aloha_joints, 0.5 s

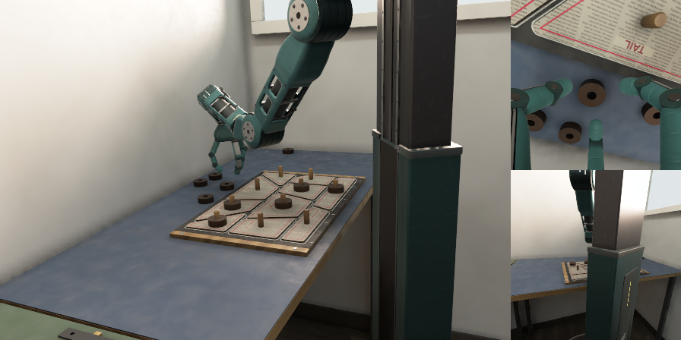R joints 59 35 77 -38 -95 -118, 277 -467 893, 0 0 -100, 66 76 0, 62, tips 0 -39 152, 34 20 152, -34 20 152. Torso joints 689. Base. Camera 287 990 1287, -6 -96 -27, -100 8 -6
[1.038, 0.603, 1.337, -0.661, -1.657, -2.051, 0.42, 0.000, -0.039, 0.152, 0.034, 0.020, 0.152, -0.034, 0.020, 0.152, 0.689, 0.000, 0.000, 0.000]

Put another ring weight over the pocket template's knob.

[1.008, 0.659, 1.112, -0.671, -1.548, -1.908, 0.42, 0.000, -0.039, 0.153, 0.034, 0.020, 0.152, -0.034, 0.020, 0.152, 0.689, 0.000, 0.000, 0.000]
